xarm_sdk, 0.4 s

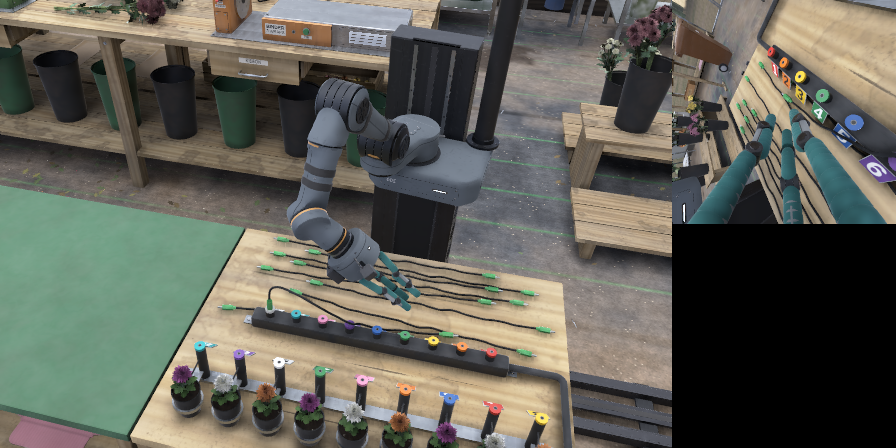R 496 121 908, -19 71 -67, 97 4 -24, 26. Base. Camera 1415 286 1861, -73 -27 -63, -36 93 2
arm.set_servo_cartesian([496.3, 121.1, 908.3, -160.7, -44.4, 78.4])
arm.set_gripper_position(172)
base.move(0.0, 0.0, 0.0)

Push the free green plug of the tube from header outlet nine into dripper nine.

arm.set_servo_cartesian([494.4, 162.3, 866.2, -146.6, -45.3, 60.4])
